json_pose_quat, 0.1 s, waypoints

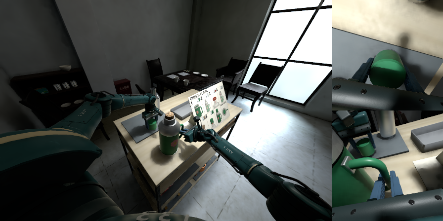R 564 236 947, 26 83 -49, 95 -30 -1, 13. L 540 453 912, 0 0 -100, -97 25 0, 65. Base. Head 33 35. Camera 103 48 1446, 69 45 -58, 55 -84 0
{"right": {"position": [0.564, 0.236, 0.947], "rotation": [0.301, -0.698, -0.509, -0.404], "gripper": 0.013}, "left": {"position": [0.540, 0.453, 0.912], "rotation": [0.001, 0.613, -0.790, -0.002], "gripper": 0.065}, "base": [0.000, 0.000, 0.000], "head": [0.577, 0.613]}

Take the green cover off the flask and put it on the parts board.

{"right": {"position": [0.563, 0.235, 0.947], "gripper": 0.000}, "left": {"position": [0.541, 0.453, 0.912], "rotation": [-0.003, 0.615, -0.788, -0.001], "gripper": 0.056}, "head": [0.567, 0.615]}
